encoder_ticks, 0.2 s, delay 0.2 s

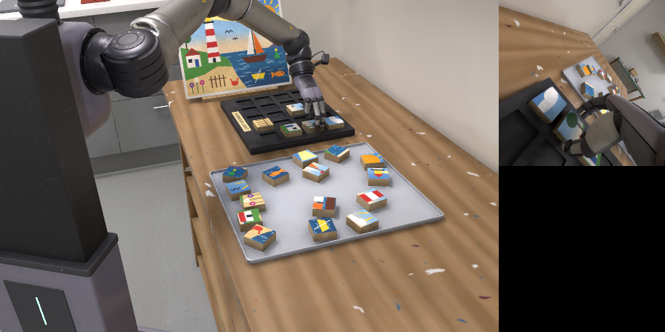R joints 107 7 -33 64 0 -70 124, 458 -422 46, -1 1 -100, -85 -52 0, 48, tips 12 8 104, 20 69 105, 5 69 106, -8 36 47. Torso joints 748. Base. Camera -721 -599 610, 83 25 -51, 26 -96 -5
3271,2125,1668,2773,2054,1249,3463,48,12,8,104,20,69,105,5,69,106,-8,36,47,748,0,0,2048

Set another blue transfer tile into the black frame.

3406,2099,1623,3016,2035,1359,3422,52,12,7,104,20,71,105,5,72,106,-8,34,55,748,0,0,2048
